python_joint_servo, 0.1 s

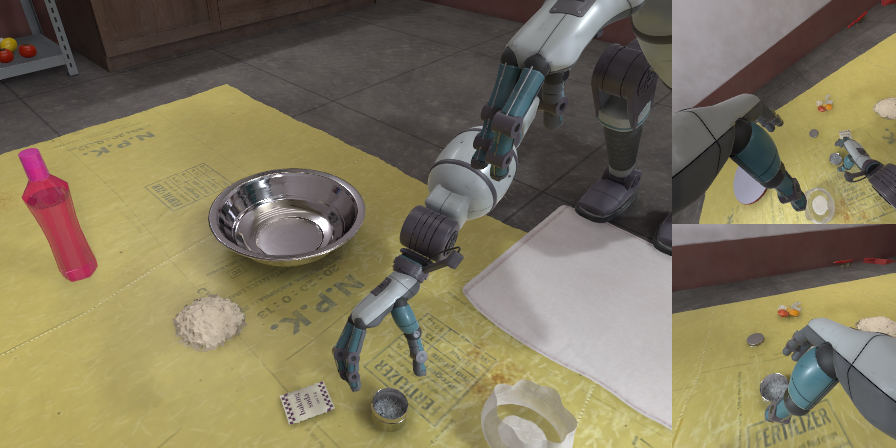R joints 65 4 -14 57 4 -24 55, 924 -108 93, 30 50 -81, 86 -51 0, 95, tips 21 0 154, 30 116 155, 6 115 154. L joints 79 1 -27 108 -2 -103 26, 832 -16 541, 0 0 -100, -100 0 0, 119, tips 21 14 152, 30 -130 154, 6 -130 154. Torso joints 68. Camera 1333 205 802, -54 -58 -61, -73 69 0
right.servo_j([1.130, 0.074, -0.240, 0.998, 0.075, -0.418, 0.968])
right.gripper.move(0.095)
right.move_thumb(0.021, 0.000, 0.154)
right.move_index(0.030, 0.116, 0.155)
right.move_middle(0.006, 0.115, 0.154)
left.servo_j([1.382, 0.011, -0.466, 1.881, -0.028, -1.803, 0.459])
left.gripper.move(0.119)
left.move_thumb(0.021, 0.014, 0.152)
left.move_index(0.030, -0.130, 0.154)
left.move_middle(0.006, -0.130, 0.154)
torso.move(0.068)

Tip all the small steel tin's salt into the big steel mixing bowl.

right.servo_j([1.152, 0.055, -0.235, 0.921, 0.061, -0.368, 0.967])
right.gripper.move(0.078)
right.move_thumb(0.021, 0.009, 0.154)
right.move_index(0.030, 0.106, 0.155)
right.move_middle(0.006, 0.105, 0.154)
